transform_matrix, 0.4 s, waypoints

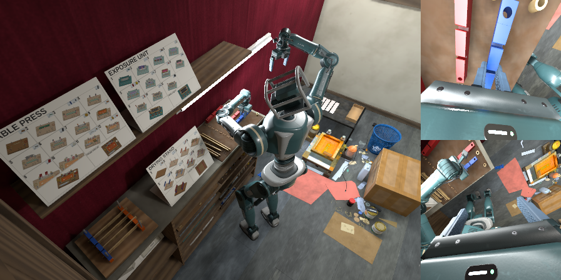R 372 -238 498, 0 0 -100, 0 -100 0, 110. L 476 -79 68, 0 -1 -100, -94 -34 0, 19. Base. Camera -643 915 1430, 57 -35 -74, -54 -84 -1
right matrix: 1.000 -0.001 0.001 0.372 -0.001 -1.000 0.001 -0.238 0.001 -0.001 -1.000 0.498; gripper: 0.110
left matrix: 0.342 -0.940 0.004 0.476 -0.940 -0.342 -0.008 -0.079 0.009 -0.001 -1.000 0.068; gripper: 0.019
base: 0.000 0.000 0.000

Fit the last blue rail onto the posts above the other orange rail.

right matrix: 1.000 -0.001 0.001 0.372 -0.001 -1.000 0.000 -0.238 0.001 0.000 -1.000 0.498
left matrix: 0.343 -0.939 0.002 0.430 -0.939 -0.343 -0.007 0.034 0.007 0.001 -1.000 0.173; gripper: 0.000
